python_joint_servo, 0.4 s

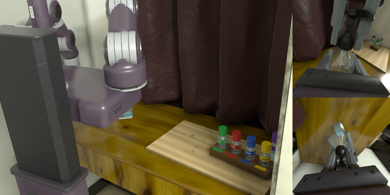R joints -29 52 20 70 27 39 -107, 455 100 198, -12 26 -96, -91 -41 1, 30. L joints 15 62 72 39 -75 -80 -173, 466 81 136, 51 -85 -15, -85 -52 0, 55. Torso joints 830. Base. Camera -734 -704 770, 79 44 -42, 46 -88 -6
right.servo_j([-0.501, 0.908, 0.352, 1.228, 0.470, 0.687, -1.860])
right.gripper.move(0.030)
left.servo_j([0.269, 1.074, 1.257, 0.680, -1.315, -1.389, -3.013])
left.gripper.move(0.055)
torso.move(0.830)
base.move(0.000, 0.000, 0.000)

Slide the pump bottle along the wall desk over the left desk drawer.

right.gripper.move(0.024)
left.servo_j([0.269, 1.078, 1.256, 0.677, -1.314, -1.392, -3.013])
left.gripper.move(0.081)
